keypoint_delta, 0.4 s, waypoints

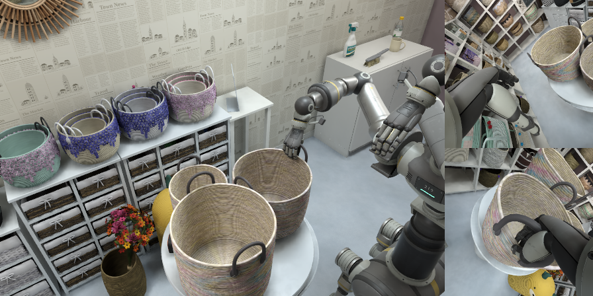R 269 872 1061, 12 99 10, -56 15 -82, 2, tips 14 36 101, 17 53 104, 3 50 103, -10 50 102, -24 52 92. L 411 540 703, 0 100 0, 84 0 54, 81, tips 13 10 103, 18 -89 104, 3 -89 105, -11 -90 102, -24 -88 86. Camera 1935, -2 61 79, 100 3 0

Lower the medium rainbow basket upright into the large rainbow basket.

R510466508493502494498499502t502523488i500480492m500494498r500497500l500497500 L501499500
